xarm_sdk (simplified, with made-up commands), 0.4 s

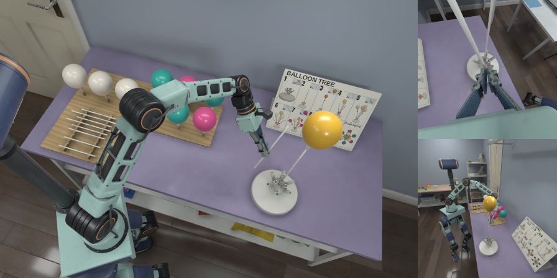R 639 94 261, 29 -58 -76, -67 -69 28, 5. Base. Camera 244 -297 1225, 19 45 -87, 95 -31 5
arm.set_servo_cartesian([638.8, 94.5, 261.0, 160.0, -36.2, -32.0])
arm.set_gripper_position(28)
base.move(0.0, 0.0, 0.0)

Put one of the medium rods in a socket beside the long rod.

arm.set_servo_cartesian([720.5, 61.6, 260.5, 156.0, -45.5, -28.1])
arm.set_gripper_position(1)
